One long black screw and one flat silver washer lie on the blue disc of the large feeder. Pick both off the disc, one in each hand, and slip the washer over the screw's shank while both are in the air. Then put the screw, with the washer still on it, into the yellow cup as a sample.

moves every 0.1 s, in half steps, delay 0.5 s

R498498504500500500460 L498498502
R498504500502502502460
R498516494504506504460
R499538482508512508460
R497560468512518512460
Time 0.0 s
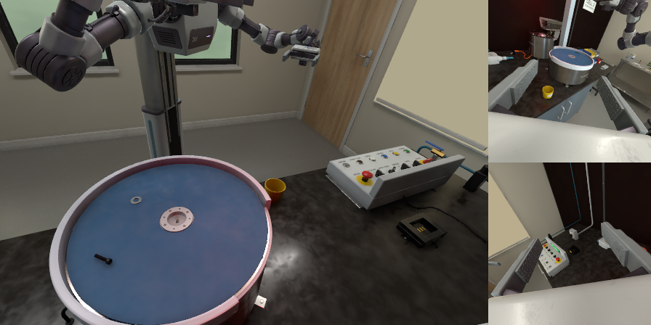C536 R501504387598507480480500402104e392544394 L555550489460507409409501540104e539552600

R492582458515524517460
R484594453517528519460
R470600453519530521468
R460598454519532521500e480494507
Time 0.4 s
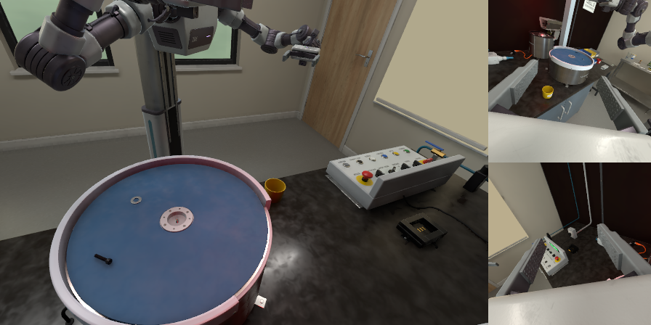C536 R501510384596512475474503403077e391543394 L555550489460507409409501540104e539552600

R450596456519534519500e468480511
R441592460517534519500e460468510
R433588463515534519500e462464511
R429584467515536519500e466460503
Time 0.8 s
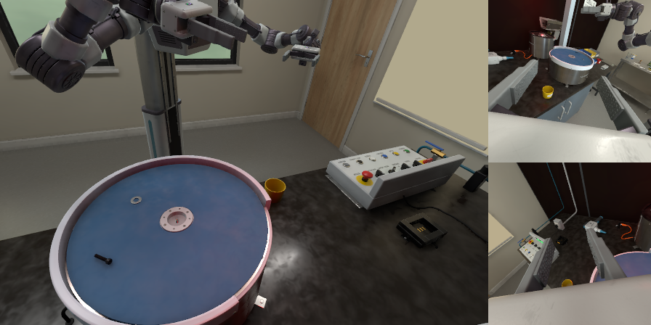C536 R499526376589526462458509410046e389545395 L555550488460507409409501540104e539552600

R427584469515536517500e476464505
R425584469515538517500
R419584471513538517500
R419580473511538516500
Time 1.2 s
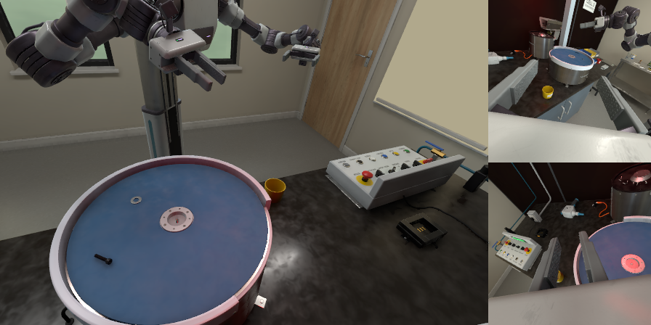C536 R486548366571544445435513425032e382542398 L555550489460507409409501540104e539552600

R419580475511538516500
R419580475511538514500
R421582475509538514500
R423584475507538514500
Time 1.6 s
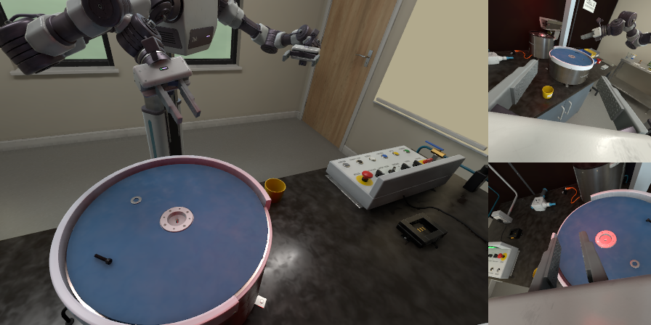C536 R473563360553555436419512443032e377537400 L555550489460507409409501540104e539551600

R435584474506532512500
R449582474504524510500
R465568481504514506500
R480546489502506502500
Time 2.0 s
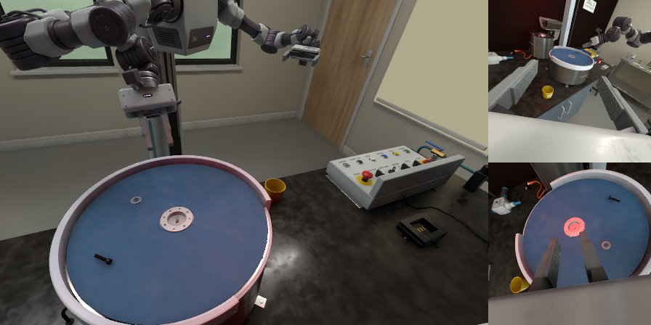C536 R455582354526566429405505470032e377535399 L555550489460507409409501540104e539552600

R490524496
hold
R500498502
hold
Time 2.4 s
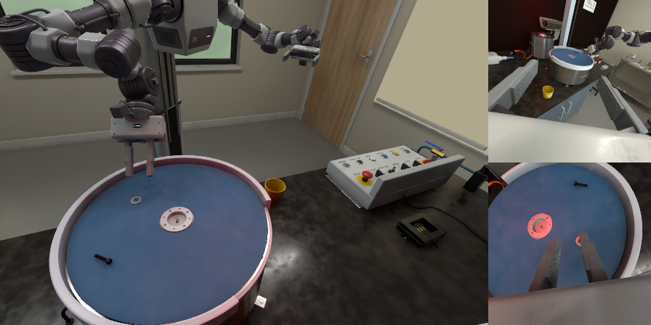C536 R446596349511569428401500484032e377537400 L555550488460507409409501540104e539552600

hold
R496506496
R492516490
R493524486
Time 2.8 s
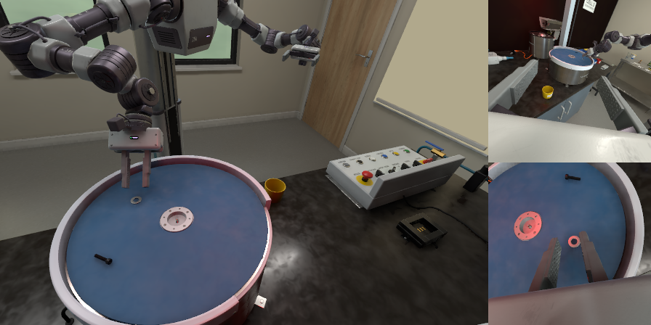C536 R445599348511569428401500485032e375540403 L555550489460507409408501540104e539551600

R499526486
R500522490
R500516498
R500508502
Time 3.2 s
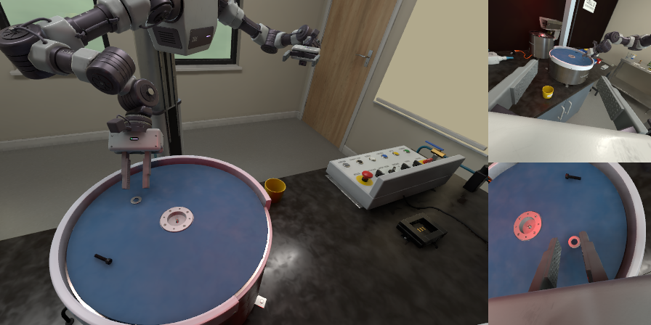C536 R445601347511569429401500485032e373542405 L555550488460507409409501540104e539552600

hold
R498500504
hold
hold
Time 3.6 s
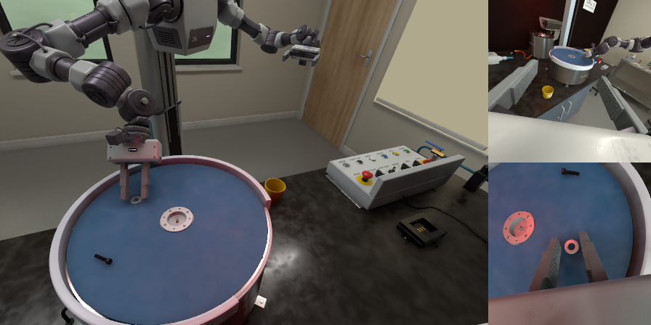C536 R445606344511569428401500485031e372544407 L555550488460507409409501540104e539551600

R498502504500500500490 L498498502500500500460
R498500504500500500490 L498498504500500500460
R498500502500500500487 L498498504500500500460
L498498502500500500460
R498500502 L498500502500500500460
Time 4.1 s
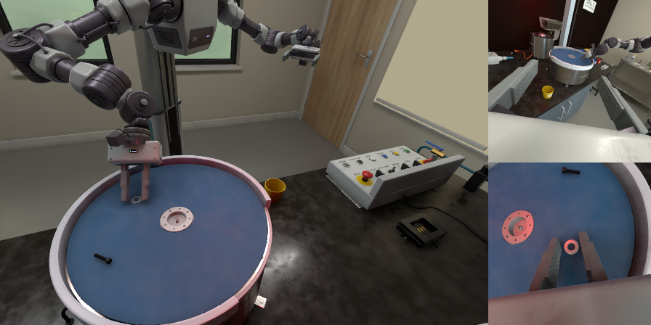C536 R445606344511569428401500485031e372545407 L555550489460507409409501540104e539551600

R498500502500500500491 L498500502500500500460
L498498502500500500465
hold
hold
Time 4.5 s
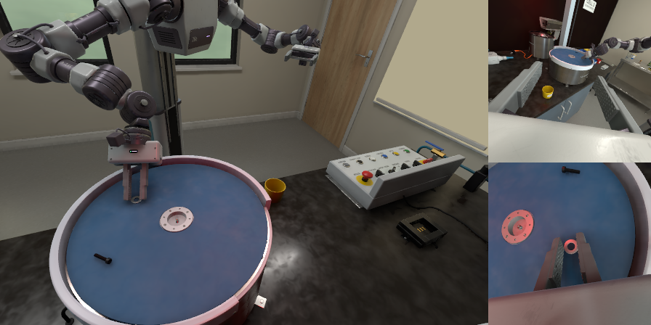C536 R445606344511569428401500485023e372545407 L555550489460507409409501540081e539551600

hold
hold
hold
hold
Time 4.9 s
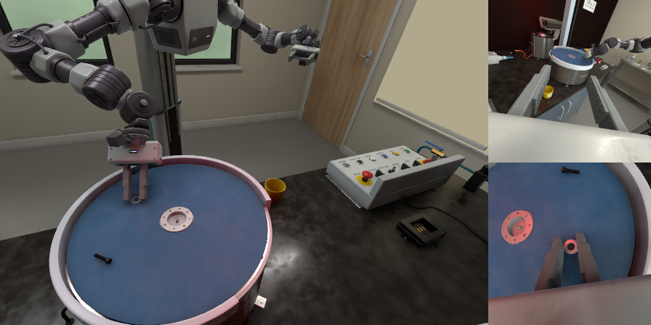C536 R444606344511569428401500485022e372545407 L555550489460507409409501540054e539551600

hold
L498500500
L498502494502500504500
R500492504 L499506482506498508500
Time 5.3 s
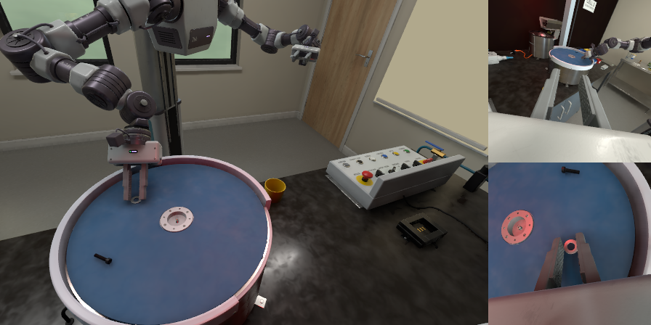C536 R444606344511569428401500485022e372545407 L555550489460507409409501540032e539551600

R502480504 L499508466509496514500
R516466505506502490500 L498512452513496521500
R536462507515506475500 L496518440517496527500
R553462516524512461500 L493522430521494529500
R563466526530514455500 L487522425523492531500
R567468537532514455500 L483522425523490531500
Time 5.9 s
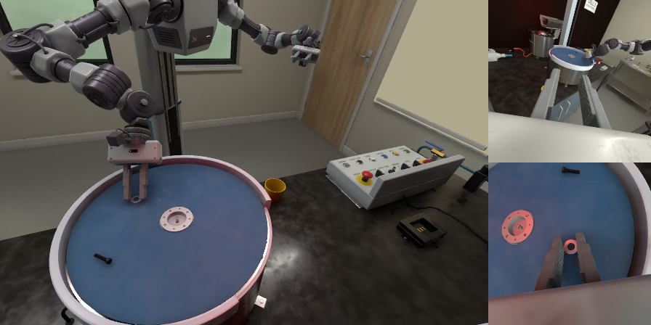C536 R445605345511569428401500485022e372545407 L555551485460508409408494539032e540552597

R566472547534514455500 L479522427523490533500
R566474555536516455500 L477522429521490533500
R564478558540516457500 L475522431521490533500
R564482560541514462500 L473522431521490531500
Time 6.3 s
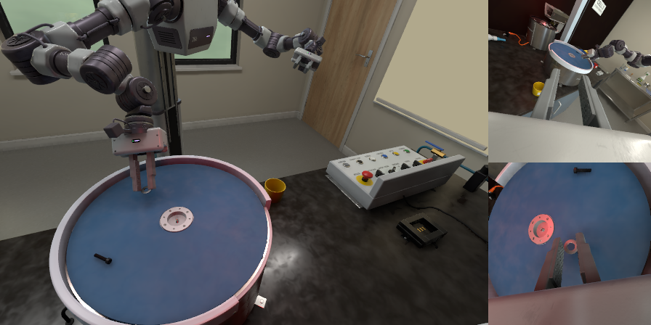C536 R454598347523574437403525493022e376544403 L554555470462513409410471534032e542554585

R562484562543514462500 L473522431521490531500
R562486564545516464500 L471522431521488531500
R560486566545516466500 L467522433521488531500
R560484566547516470500e514502491 L464522435521486531500
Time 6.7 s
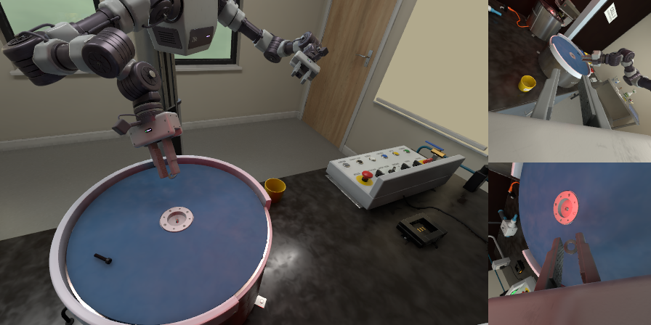C536 R468593357541578453416552514022e380544401 L549560455464518409418446522032e542558573

R559486570549514470500e516504493 L462522435521486533500
R557486568551514474500e518508493 L462522435519486533500
R557486570553514476500 L460522434519486533500
R557486570555512478500 L458522436519486531500
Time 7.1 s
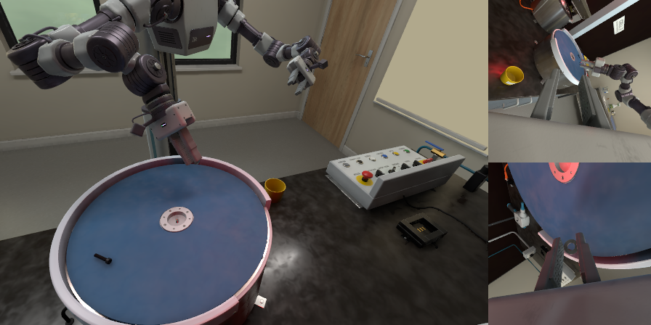C536 R480591369556578471433563540022e383546400 L544565441466524409431428507032e541560560

R555488570555512480500 L456522438519484531500
R555486568555512482500 L454522440519484531500
R555484570557510484500 L450522442519484531500
R554486566554508488500 L452520448517484529500e462510441
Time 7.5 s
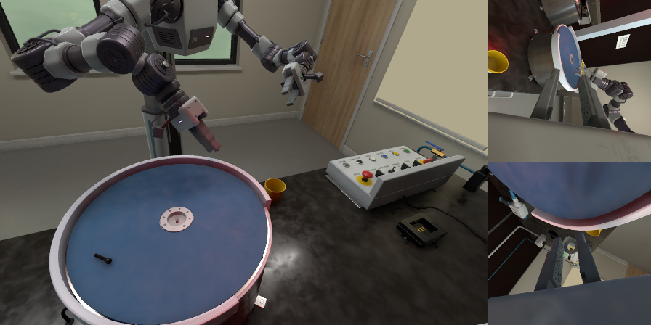C536 R492588382567573491450554567022e386547398 L536570426468529410450414490032e537562547

R552486560552506490500 L452520456515486525500e460512446
R542486550544504492500 L453516464511490518500
R529490533530504495500 L461514472506494510500
R515494521518502497500 L469510481502496504500
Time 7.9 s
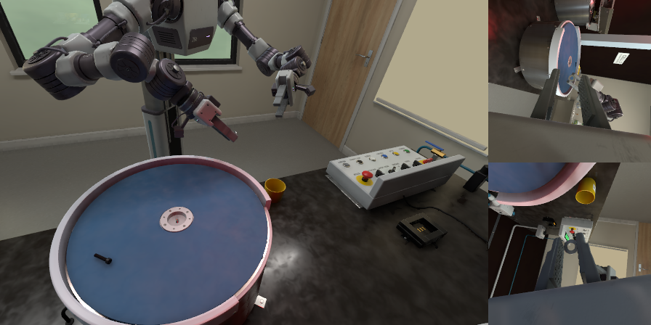C536 R504586396576564512461529587022e391552398 L527575413470534411472408474032e531564535

R506496510 L478506489
L484502493500500500500
hold
hold
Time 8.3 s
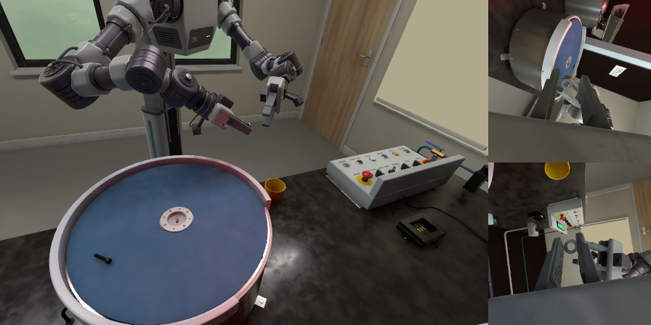C536 R512584405579554528465503594022e397557398 L518579405472538412487407465032e524566526

hold
R500498504
hold
L498496506
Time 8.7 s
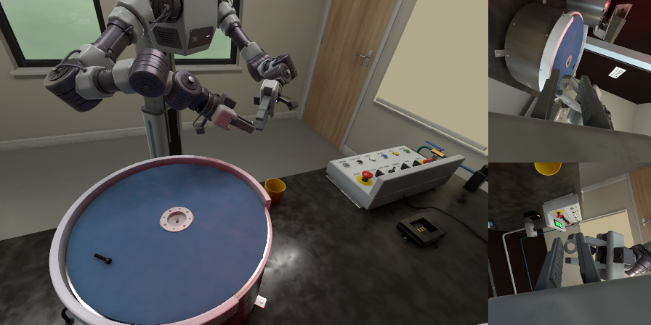C536 R513584406580553529466500594022e398558398 L515580403472538412488407464032e522567525

hold
L498496506
hold
hold
L494500500
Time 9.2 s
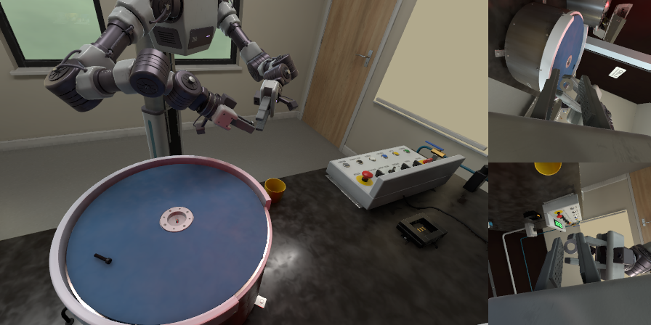C536 R513584406580553529466500594022e398558398 L515580403472538412487407464032e522567525

L488504498
L484504495
L486502497
L490500500
hold
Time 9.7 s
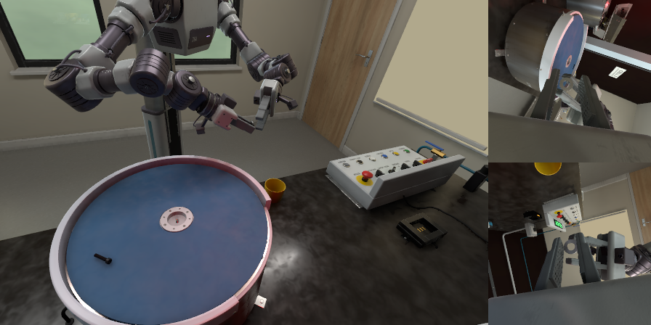C536 R513584406580553529466500594022e398558398 L515580403472538412488407464032e522567525

hold
hold
L498498504500500500485
hold
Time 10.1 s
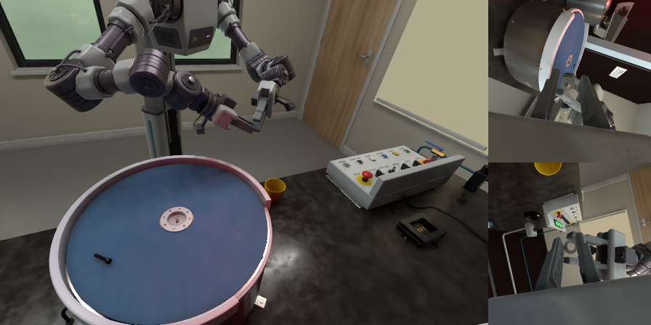C536 R513584406580553529466500594022e398558398 L513581402472538412487407464032e521568524

hold
hold
hold
hold
L500498504500500500490
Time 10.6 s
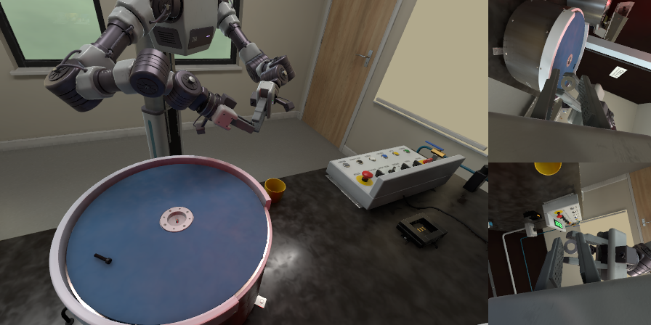C536 R513584406580553529466500594022e398558398 L513581402472538412488407464028e521568524

hold
hold
hold
hold
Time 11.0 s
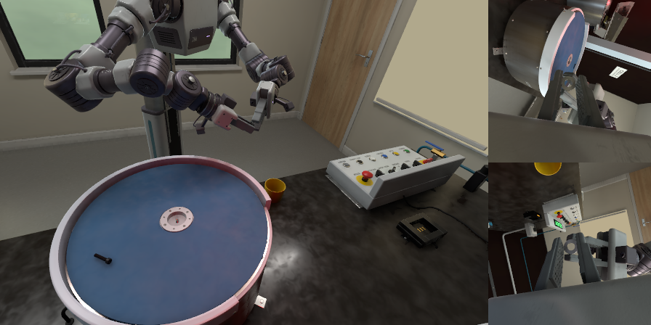C536 R513584406580553529466500594022e398558398 L513581402472538412488407464023e521568524

hold
R498498502500500500510
hold
hold
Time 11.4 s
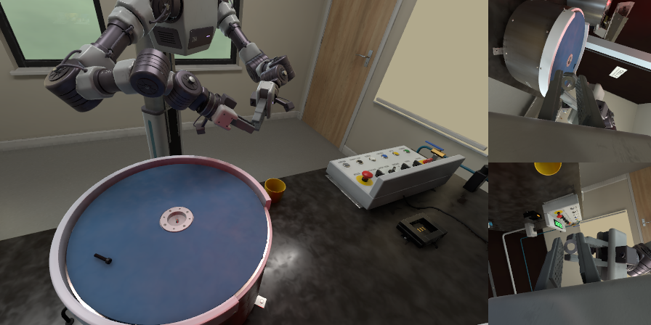C536 R513584406580553529466500594022e398558398 L513581402472538412488407464022e521568524

L498496502
hold
hold
R492496502
R482494497
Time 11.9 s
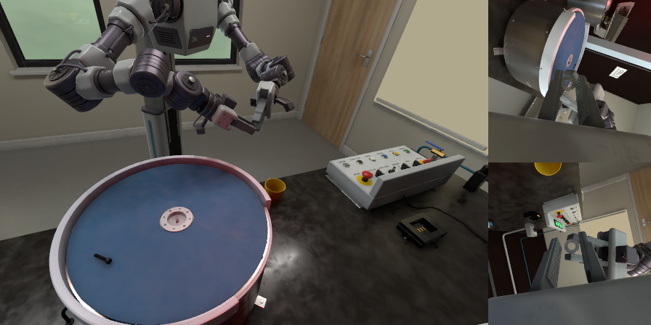C536 R513584406580553529466500594032e398558398 L513581402472538412488408464022e521568524

R475496485504502504500
R477500469510504508500
R494508448519506517500
R517518429527510525500
R523522413529512533500
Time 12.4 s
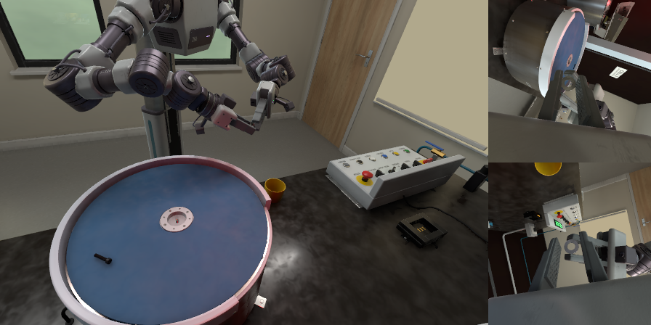C536 R512583406580553529466500594032e397557398 L513581402472538412488407464022e521568524

R512520408525514535500
R491514410519514535500
R473510413513514537500e575444469 L498496506498502498500
R459506410507512536500e581442473 L498496508498502496500
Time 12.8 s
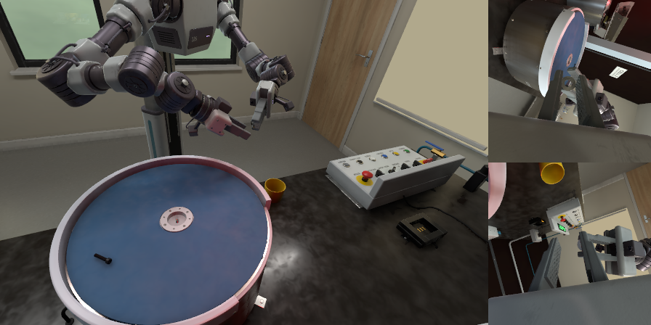C536 R511585396575557533470485594032e400551393 L512581402472538412488408464022e521568524

R455502420503510532500e571440479 L502498508498502492500
R456500436499508528500e555442486 L506500508500502490500
R456502444495508526500e543440488 L508500508500504490500
R452500444493508524500e540438490 L508498510498506488500
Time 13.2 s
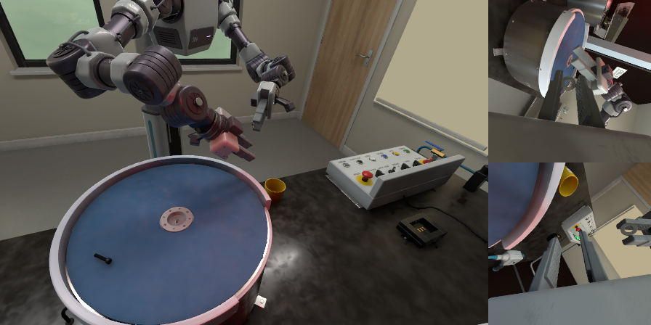C536 R511589377563569536485465592032e416540385 L513581401472538412487407464022e521568524

R444500438491510526500e544438494 L512500510497508482500
R437500432489512528500e550440496 L514500513497508478500
R425500425485512529500e554446500 L519502515497510470500
R417498421481512529500e554456504 L523502517497512466500
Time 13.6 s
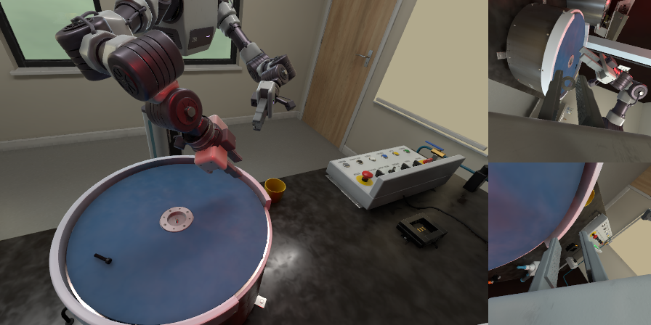C536 R502590362550580533498462593032e426528382 L514581402473539412481408465022e522567525

R411498421479514531500e548464504 L525502519495514464500
R409502422477514531500e536474503 L523504519495514464500
R407504422473516529500e516488503 L523502519495514466500
R405506424471516527500e504500500 L519500515497512468500
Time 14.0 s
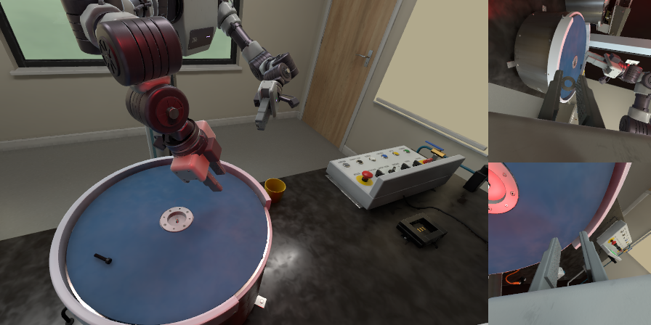C536 R488591345535591523514471595032e433516381 L518582405474542413462413469022e526565526

R403516428471516527500e494510500 L516500513497510474500
R407524432473514523500e486514497 L510502510499506480500
R416534441475512517500e474520497 L508498508498504488500
R432538453478508509500e466528497 L506496506498502492500
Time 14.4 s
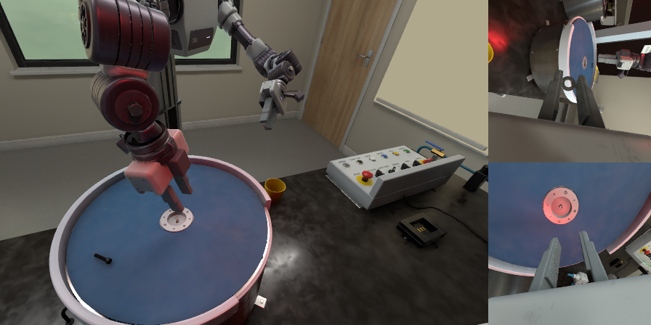C536 R472591330520598508526487596032e438510381 L522583407476545414442423475022e530562529

R451534470484504503500e472526499 L502498506
R467522483490502502500
R486510495
hold
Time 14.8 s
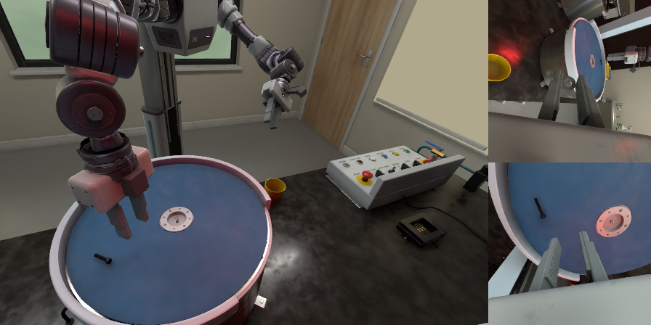C536 R453595315505599489537508593032e433511381 L525583409479548415429432479022e533559531

R502498506498500500500
L500498504
hold
hold
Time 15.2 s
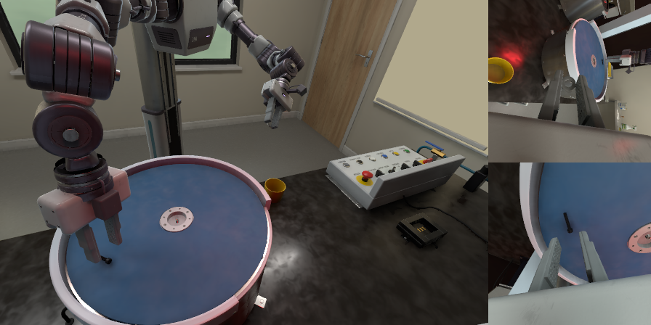C536 R446601310503598482539516591032e428515381 L525583409479548415428433480022e533559531

hold
R498508508500500500486
R496518508
R494528508500498500500
